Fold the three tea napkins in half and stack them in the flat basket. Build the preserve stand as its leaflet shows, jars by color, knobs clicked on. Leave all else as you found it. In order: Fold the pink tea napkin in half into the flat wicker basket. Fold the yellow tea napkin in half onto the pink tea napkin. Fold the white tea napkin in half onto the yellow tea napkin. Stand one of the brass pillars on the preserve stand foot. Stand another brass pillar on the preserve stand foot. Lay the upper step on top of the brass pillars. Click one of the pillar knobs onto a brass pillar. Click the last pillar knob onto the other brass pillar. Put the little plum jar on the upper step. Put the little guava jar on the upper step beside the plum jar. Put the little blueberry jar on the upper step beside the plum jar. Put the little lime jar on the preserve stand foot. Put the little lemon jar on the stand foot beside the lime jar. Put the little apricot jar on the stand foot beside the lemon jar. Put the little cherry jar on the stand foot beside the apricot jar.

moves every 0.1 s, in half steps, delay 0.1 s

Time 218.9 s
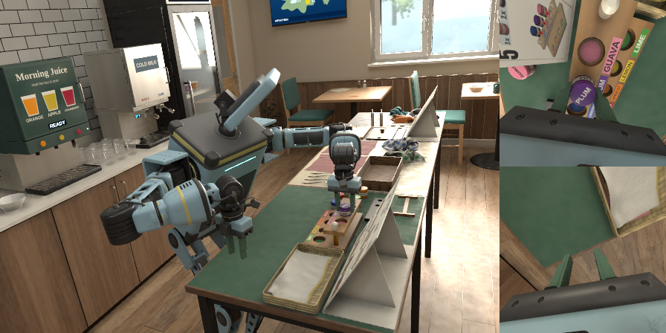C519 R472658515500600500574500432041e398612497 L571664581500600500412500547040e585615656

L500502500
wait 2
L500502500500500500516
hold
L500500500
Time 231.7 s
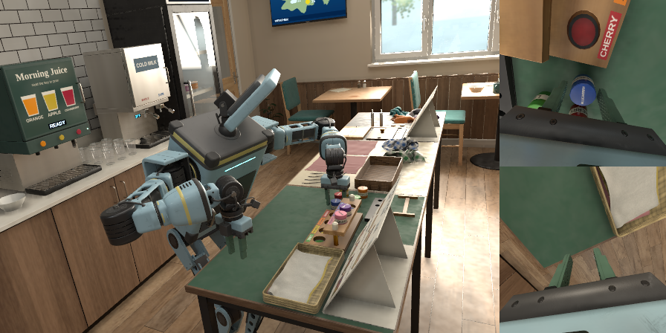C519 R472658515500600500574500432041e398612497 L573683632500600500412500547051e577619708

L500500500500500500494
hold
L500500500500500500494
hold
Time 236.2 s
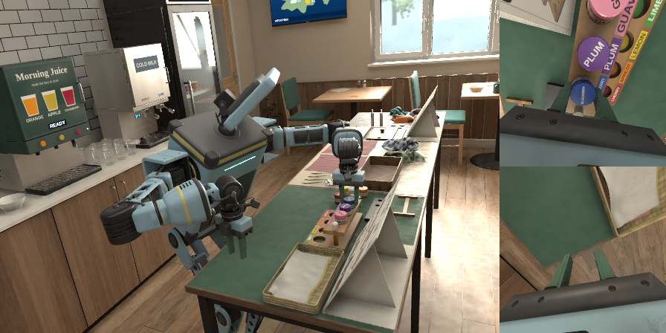C519 R472658515500600500574500432041e398611497 L578664594500600500412500547043e586615670

L500500500
hold
hold
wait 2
L500476500
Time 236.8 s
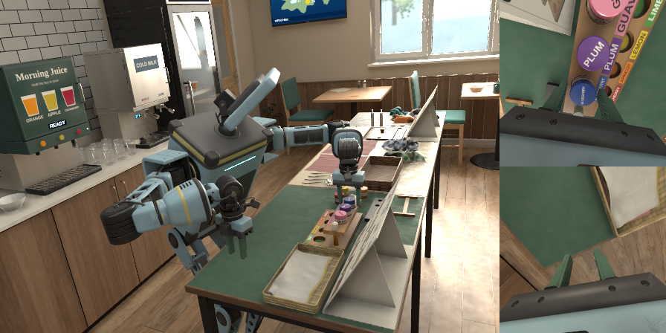C519 R472658515500600500574500432041e398611497 L578664594500600500412500547056e586615670

L500454502500498500503
L503446508500492500500
L508452513498484498500
L511472523498476498500
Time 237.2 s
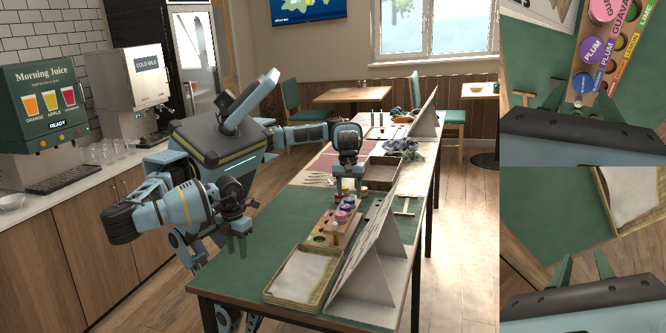C519 R472658515500600500574500432041e398611497 L579654596500600499409501541059e586611672

L512492531498468498500
L513502533498464498500
L513502533498464498500e497498537
L515500532498466500500e496494543
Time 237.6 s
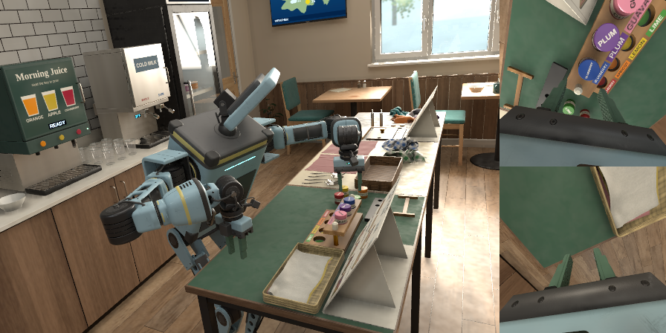C519 R472658515500600500574500432041e398612497 L581653603502600498401503517059e586611680

L515500532496466501500
L515500532496464499500
L513504535498464498500
L513502533498466498500
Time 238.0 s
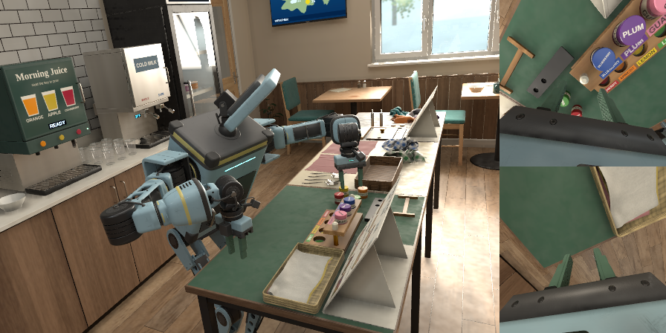C519 R472658515500600500574500432041e398612497 L585653610503600495401503489059e584611689

L515500532498466498500
L515500532498464498500
L515502534498464498500
L515502534498464498500
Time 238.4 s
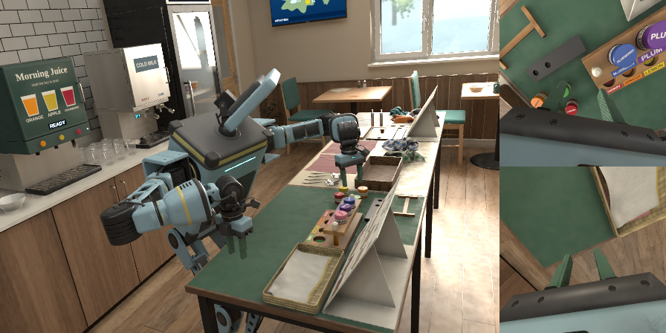C519 R472658515500600500574500432041e398612497 L588654618506600495407504463059e582611696

L515500532496466499500
L515500532496466499500
L515502532498464498500
L515502534498464498500
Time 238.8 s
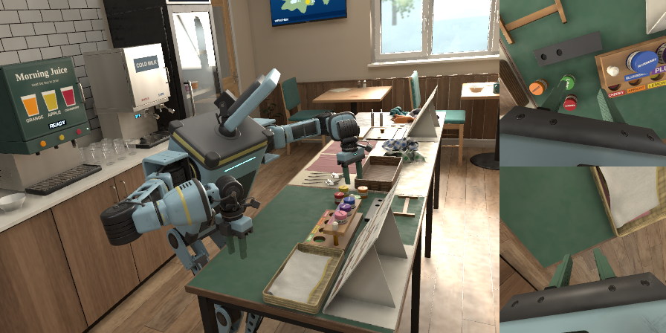C519 R472658515500600500574500432041e398612497 L591654625509599494421503439059e580612704

L513506535498466498500
L512524531496466501500
L510544529496466501500
L508560527498470498500
